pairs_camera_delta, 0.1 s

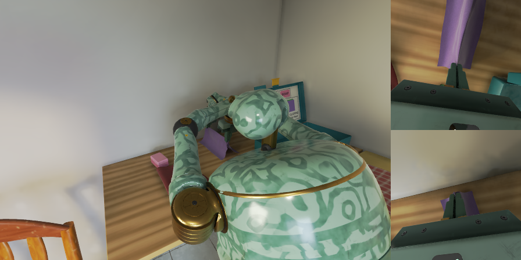R 77 -26 1165, -14 62 77, 90 -24 36, 2. L 166 48 980, -3 79 61, 91 -23 34, 2. Base. Camera 544, -8 -91 -40

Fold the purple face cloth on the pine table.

R: position x=+5 y=-14 z=-11 rotation rx=+0.0 ry=-0.1 rz=+0.0 grip=-2 | L: position x=+4 y=-14 z=-12 grip=-2 | base forward=+0 left=+0 turn_left=+0.0
